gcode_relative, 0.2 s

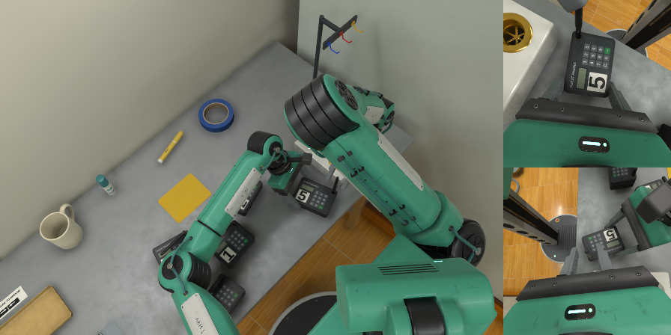R 355 -276 120, -10 64 -76, 99 15 -1, 36. L 423 -222 21, -52 -16 -84, -31 95 1, 80. Camera 135 167 1140, 36 -27 -89, -70 -71 -6

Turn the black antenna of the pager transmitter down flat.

T1 G91 G1 X-0.4 Y1.6 Z-2.1
T2 G91 G1 X0.0 Y0.0 Z0.0 A0.0 B0.0 C0.0 S69.7
